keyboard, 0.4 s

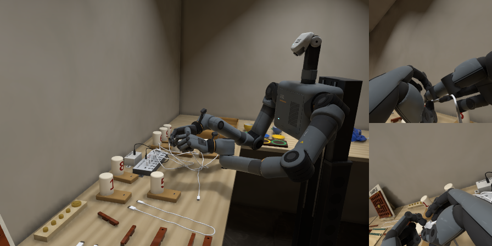R -15 412 1187, -17 34 -92, -98 7 20, 24, tips 17 27 123, 25 67 125, 6 67 125, -13 40 66. L -24 427 1167, -85 47 23, 52 69 51, 3, tips 16 -32 107, 25 -58 109, 6 -45 64, -14 -43 56. Base. Camera 607, 1 26 97, 100 -3 0

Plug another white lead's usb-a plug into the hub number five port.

R> s1 x15 thumb 0 6 0 index -1 -6 0 middle 0 -7 0 L> x3
